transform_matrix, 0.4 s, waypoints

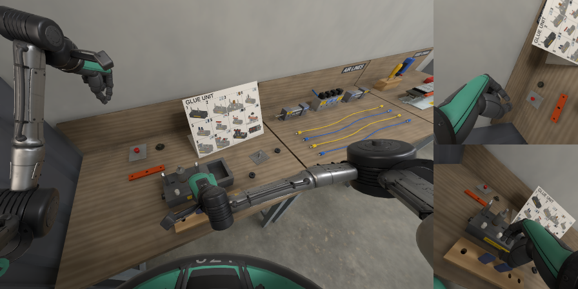R 316 53 156, 10 7 -99, 93 34 12, 18, tips 15 31 123, 24 65 125, 6 65 125, -10 40 65, -21 39 59. L 520 320 401, 3 26 -97, -99 14 0, 0, tips 15 -38 124, 16 -56 125, 7 -43 75, -10 -40 66, -22 -39 60. Base. Head -2 47. Camera 82 -2 658, 68 -2 -74, -3 -100 0
right matrix: -0.348 0.932 0.105 0.316 0.937 0.343 0.067 0.053 0.027 0.122 -0.992 0.156; gripper: 0.018; thumb: 0.015 0.031 0.123; index: 0.024 0.065 0.125; middle: 0.006 0.065 0.125; ring: -0.010 0.040 0.065; little: -0.021 0.039 0.059
left matrix: -0.132 -0.991 0.033 0.520 -0.956 0.136 0.258 0.320 -0.260 0.002 -0.965 0.401; gripper: 0.000; thumb: 0.015 -0.038 0.124; index: 0.016 -0.056 0.125; middle: 0.007 -0.043 0.075; ring: -0.010 -0.040 0.066; little: -0.022 -0.039 0.060
base: 0.000 0.000 0.000
head: -0.032 0.822

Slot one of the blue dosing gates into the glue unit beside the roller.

right matrix: -0.347 0.936 0.065 0.305 0.938 0.346 0.022 0.046 -0.002 0.068 -0.998 0.133; gripper: 0.023; thumb: 0.015 0.028 0.124; index: 0.024 0.066 0.125; middle: 0.006 0.066 0.125; ring: -0.010 0.041 0.066; little: -0.021 0.039 0.058
left matrix: -0.132 -0.990 0.046 0.520 -0.956 0.139 0.257 0.320 -0.261 -0.010 -0.965 0.401; index: 0.016 -0.056 0.126; middle: 0.007 -0.043 0.074; little: -0.021 -0.039 0.060
